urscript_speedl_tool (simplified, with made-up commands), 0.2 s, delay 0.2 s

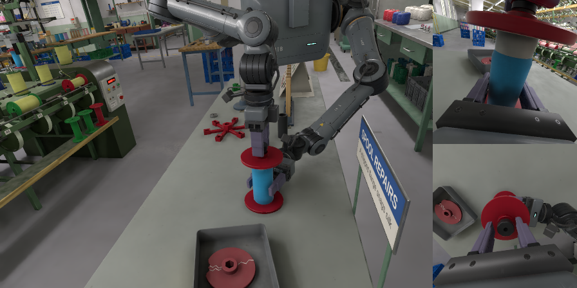R 76 358 635, 0 100 0, 39 0 92, 47. L 69 482 628, -62 10 -78, -78 0 62, 61. Base. Camera 544, -6 47 88, 99 12 0

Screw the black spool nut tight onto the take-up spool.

right: speedl(in_tool([0.001, 0.002, 0.001, 0.00, 0.00, -1.96]), a=5)
right: rq_move(128)
left: speedl(in_tool([0.000, 0.000, 0.000, 0.00, 0.00, 0.00]), a=5)
left: rq_move(117)
set_base([0.000, 0.000, 0.00])
